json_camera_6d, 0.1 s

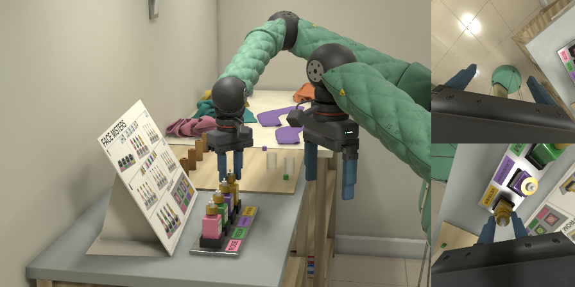R 36 82 1794, 2 97 26, -82 16 -55, 34. L 204 71 1297, 1 97 26, -41 -23 88, 110. Camera 642, -1 -97 -26
{"right": {"position": [0.036, 0.082, 1.794], "rotation": [0.571, 0.204, -0.795, -0.821, 0.160, -0.548], "gripper": 0.034}, "left": {"position": [0.204, 0.071, 1.297], "rotation": [-0.912, 0.118, -0.394, -0.411, -0.230, 0.882], "gripper": 0.110}}

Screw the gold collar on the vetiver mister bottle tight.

{"right": {"position": [0.036, 0.083, 1.793], "rotation": [0.893, 0.103, -0.438, -0.449, 0.240, -0.861], "gripper": 0.034}, "left": {"position": [0.204, 0.071, 1.297], "rotation": [-0.912, 0.118, -0.394, -0.411, -0.231, 0.882], "gripper": 0.110}}
